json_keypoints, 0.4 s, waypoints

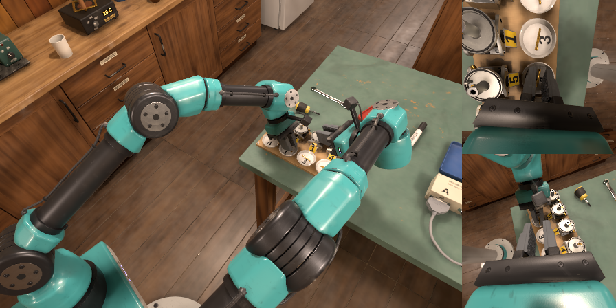R 805 -52 1027, -1 88 -47, 100 1 0, 18. L 791 57 893, 2 -49 -87, -100 -4 0, 14. Camera 293 -331 1692, 33 50 -80, 75 -65 -9
{"right": {"points": [806.4, -157.4, 1083.4, 786.6, -51.8, 1026.6, 824.3, -51.5, 1026.7]}, "left": {"points": [788.8, 116.5, 996.9, 774.0, 56.5, 892.7, 807.8, 57.9, 892.5]}}

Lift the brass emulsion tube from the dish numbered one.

{"right": {"points": [806.6, -157.4, 1083.4, 786.7, -51.9, 1026.6, 824.4, -51.5, 1026.6]}, "left": {"points": [788.7, 112.8, 990.3, 773.8, 52.8, 886.1, 807.6, 54.1, 886.0]}}
